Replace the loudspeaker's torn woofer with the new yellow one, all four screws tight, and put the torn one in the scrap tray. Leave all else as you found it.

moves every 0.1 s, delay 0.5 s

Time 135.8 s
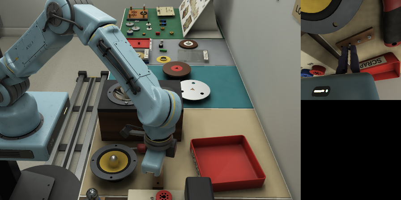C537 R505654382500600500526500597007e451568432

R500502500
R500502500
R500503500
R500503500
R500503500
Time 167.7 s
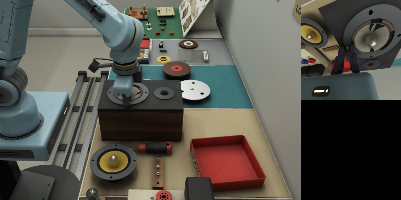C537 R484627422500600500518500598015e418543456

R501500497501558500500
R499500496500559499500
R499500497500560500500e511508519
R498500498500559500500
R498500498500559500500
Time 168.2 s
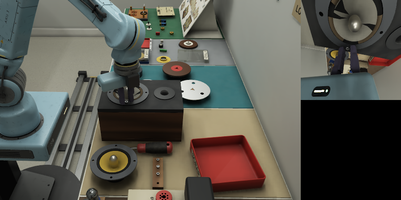C537 R485627421500600499593500537015e422544461

R497500498500559499500
R497501499500559499500
R497501500500557500500
R498500501500551500500
R498500502500539500500
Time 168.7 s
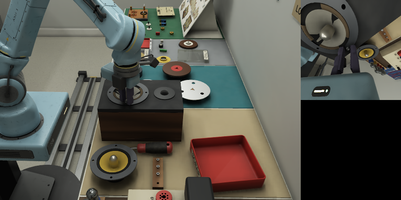C537 R485627419500600500574500433015e428548470

R499500502500520500500
R500500501500506500491
hold
hold
hold
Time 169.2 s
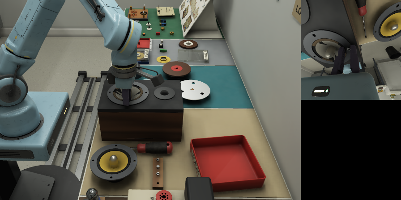C537 R484627419500600500479500402015e437556482

hold
R500500500500500500497
hold
hold
R501501500500475500500
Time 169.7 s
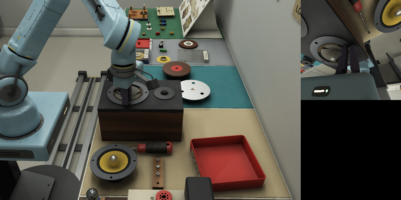C537 R483627419500600500461500408007e439558485

R502501500500450500500
R502501500500440501500
R502501500500440501500
R502501501500440501500
R502501501500440501500
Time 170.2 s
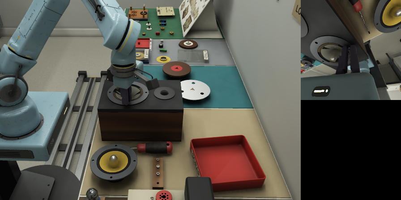C537 R483627419500600500461500408007e439558485

R502500501500440501500
R502500501500440500500e491493483
R502500501500441500500
R502500501500442500500
R502500501500443500500
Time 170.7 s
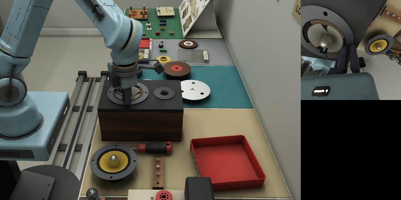C537 R484627420500600500558500419007e428549472

R501500501500443500500
R501500500500444500500
R501500500499444500500
R502500500499446499500
R502500500500446499500
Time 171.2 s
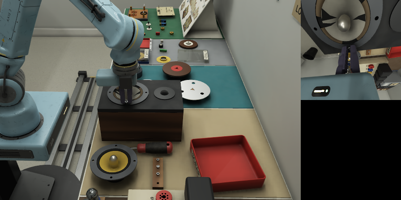C537 R484627421500600500599500515007e422545462

R502500500500446500500
R502500500500446499500
R502500500500448499500
R502500500500448499500
R502500500500447499500
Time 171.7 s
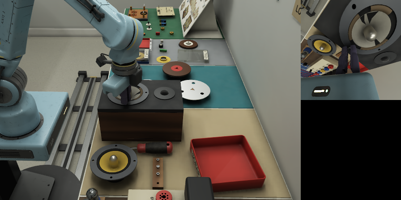C537 R483627421499600500537500593007e418543456

R502500500500447499500e498500497
R502500500500447499500
R502500500500447499500
R502500500501448500500
R502499500501454500500
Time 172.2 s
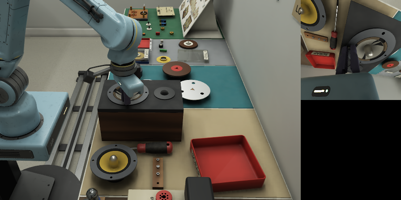C537 R482627421499600500444500583007e416542452

R502499501500474499500
R502498501500491499500
hold
hold
R501499502
